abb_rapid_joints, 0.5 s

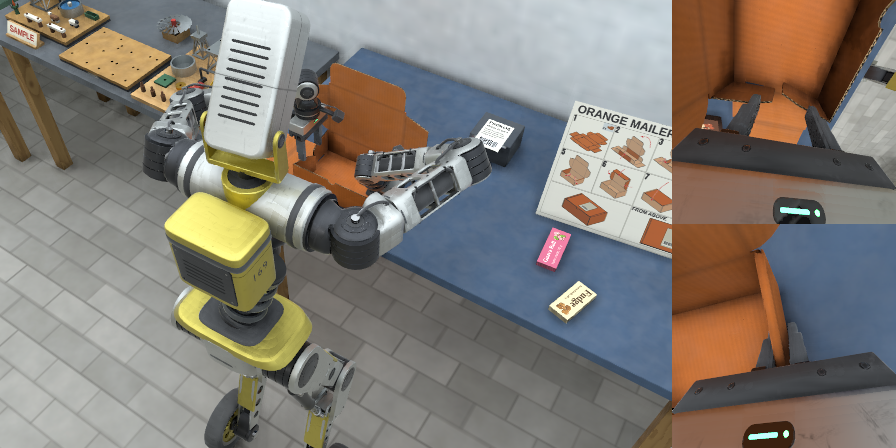R joints 92 22 -125 106 44 -62 109, 478 -85 32, 54 -2 -84, -5 -100 -1, 13. L joints 65 34 -69 92 70 -96 -40, 472 155 83, 0 -1 -100, -100 5 0, 63. Torso joints 414. Base. Camera -628 -593 1285, 56 34 -75, 51 -86 -1
T_ROB_R: MoveAbsJ [92.4,21.8,-125.0,106.4,44.2,-62.0,109.3], vmax, fine, tool0;
T_ROB_R: g_MoveTo 13.1;
T_ROB_L: MoveAbsJ [64.8,34.1,-68.9,92.1,69.6,-96.4,-39.7], vmax, fine, tool0;
T_ROB_L: g_MoveTo 63.1;
Set_torso [414.0];
Set_base [0.0,0.0,0.0];

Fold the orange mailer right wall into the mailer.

T_ROB_R: MoveAbsJ [90.8,22.4,-125.8,105.1,43.1,-61.1,109.2], vmax, fine, tool0;
T_ROB_R: g_MoveTo 7.1;
T_ROB_L: MoveAbsJ [64.2,33.8,-69.6,91.2,68.9,-95.6,-40.2], vmax, fine, tool0;
T_ROB_L: g_MoveTo 63.8;
Set_torso [412.9];
